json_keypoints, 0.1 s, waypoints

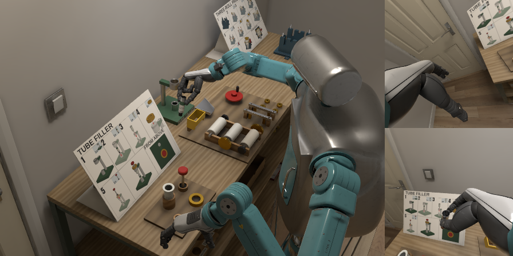R 497 -188 335, 38 57 -73, 83 -56 0, 6, tips 15 31 124, 16 60 125, 6 44 63. L 431 369 284, 0 0 -100, -100 0 0, 96, tips 15 12 123, 21 -106 124, 4 -106 125. Base. Camera 379 1059 1248, 5 -77 -64, -100 -8 1
{"right": {"points": [450.5, -256.1, 422.6, 486.0, -180.5, 335.5, 507.4, -195.0, 335.5], "thumb": [15.1, 31.1, 124.0], "index": [16.2, 59.9, 125.4], "middle": [6.5, 43.9, 63.1]}, "left": {"points": [431.1, 369.0, 404.0, 373.1, 368.9, 284.0, 489.1, 368.9, 284.0], "thumb": [15.1, 12.0, 123.1], "index": [21.2, -105.6, 124.2], "middle": [4.1, -106.2, 125.3]}, "base": [0.0, 0.0, 0.000]}

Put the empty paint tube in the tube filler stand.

{"right": {"points": [424.6, -322.2, 408.1, 486.7, -260.4, 325.5, 499.1, -276.1, 325.5], "thumb": [15.8, 38.6, 122.0], "index": [16.8, 50.8, 122.6], "middle": [6.4, 43.9, 63.0]}, "base": [0.4, 0.0, 0.001]}
